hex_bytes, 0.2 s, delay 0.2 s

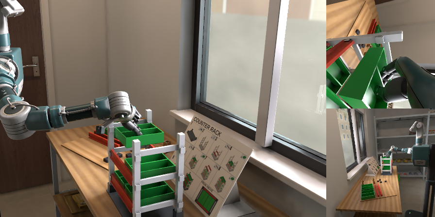R -83 493 1259, 56 76 33, -46 -4 89, 0, tips 15 40 124, 24 54 125, 6 55 125, -10 43 56, -22 42 51. Base. Camera 776, 1 30 95, 100 -2 0

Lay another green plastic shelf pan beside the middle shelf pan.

82281183280F80C803FFF800800800800800800800800800800800800800800800800800800
